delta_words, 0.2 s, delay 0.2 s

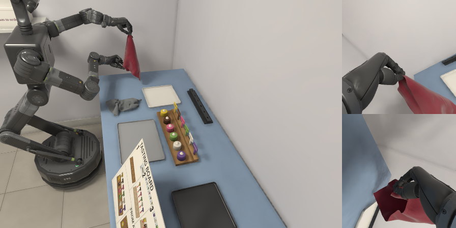R -293 834 1454, 89 43 -14, 15 0 99, 0, tips 17 42 125, 24 49 125, 6 47 125, -10 43 56, -22 42 51. L -231 567 1437, 53 83 19, -78 56 -29, 0, tips 13 -41 125, 24 -47 124, 6 -51 126, -11 -43 56, -22 -42 51. Base. Camera 1770, 5 66 75, 100 -7 0

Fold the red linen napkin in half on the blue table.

R left 5 up 7 near 5 tipaway 1 ccw 1 tipleft 2 open 1t502534481i493482491m498485490r500500500l501500500 L right 3 near 2 ccw 1t507463480i494514493m498519489r500500500l501501501 B500500500
